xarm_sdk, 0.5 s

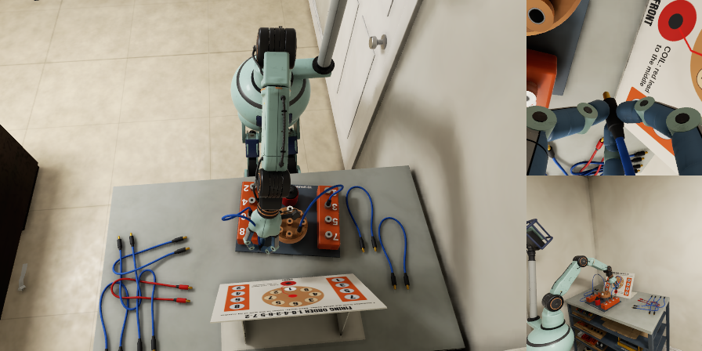R 645 -102 137, 32 -16 -93, 90 -26 36, 9, tips 0 -13 143, 10 5 142, -11 6 143. Base. Camera 1010 -122 1213, -49 4 -87, 8 100 0
arm.set_servo_cartesian([645.0, -101.9, 137.4, 159.0, 3.5, 72.6])
arm.set_gripper_position(51)
arm.move_thumb(0.0, -13.5, 143.4)
arm.move_index(9.7, 5.4, 142.3)
arm.move_middle(-10.9, 5.7, 143.0)
base.move(0.0, 0.0, 0.0)

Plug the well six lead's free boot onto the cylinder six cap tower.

arm.set_servo_cartesian([610.6, -55.6, 159.3, 158.1, 9.0, 84.2])
arm.set_gripper_position(55)
arm.move_thumb(0.0, 5.6, 131.4)
arm.move_index(-14.3, -8.7, 123.3)
arm.move_middle(14.1, -7.3, 123.9)
base.move(0.0, -0.1, 0.0)
